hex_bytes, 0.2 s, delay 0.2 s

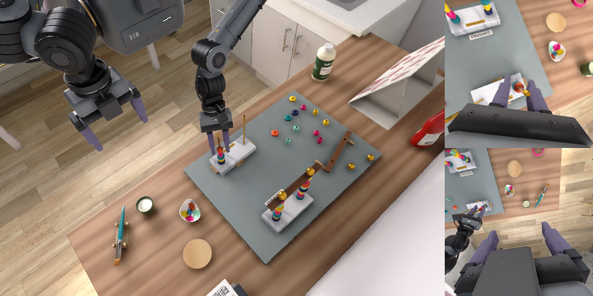R -234 462 350, 0 100 0, -77 0 -64, 94. L -52 772 492, 8 87 -49, -99 0 -16, 35. Base. Camera 894, -5 84 54, 100 6 0

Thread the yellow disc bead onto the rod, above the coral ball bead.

8008008008008008000007DA8037C0800800800A1D800800800
